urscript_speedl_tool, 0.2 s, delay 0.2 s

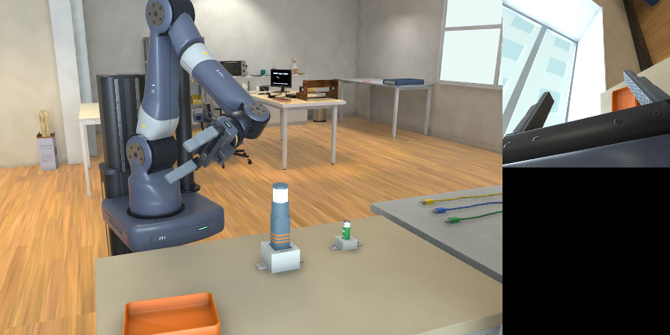R -139 214 842, -62 25 -74, -43 68 59, 110. Camera 480, 0 26 97, 100 1 0

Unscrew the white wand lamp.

speedl(in_tool([-0.066, 0.037, -0.101, -0.71, 0.13, 1.87]), a=5)
rq_move(0)
